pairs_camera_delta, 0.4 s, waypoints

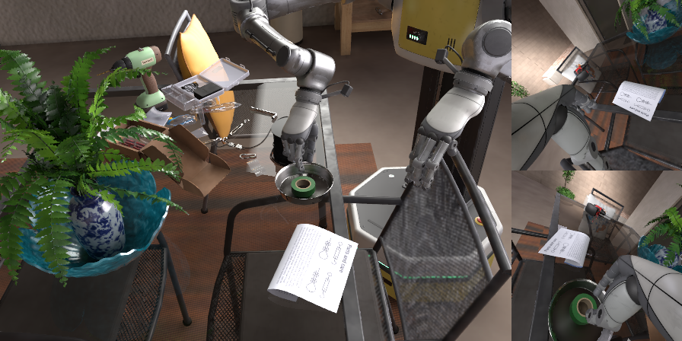R 125 -21 1213, 15 81 56, -58 53 -62, 14, tips 15 29 134, 16 72 135, 7 47 80, -11 44 71. L 336 -15 924, 8 79 61, 73 -46 50, 104, tips 9 10 133, 25 -112 135, 6 -113 135, -11 -113 131. Camera 1554, -8 -78 -61

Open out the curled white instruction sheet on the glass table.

R: position x=-1 y=-2 z=-2 rotation rx=+0.9 ry=-0.6 rz=-0.1 grip=-1 thumb thumb_x=+0 thumb_y=+0 thumb_z=+0 index index_x=+0 index_y=+0 index_z=+0 middle middle_x=+0 middle_y=+0 middle_z=+0 ring ring_x=+0 ring_y=+0 ring_z=+0 | L: position x=+0 y=+0 z=+0 rotation rx=+0.0 ry=+0.1 rz=+0.0
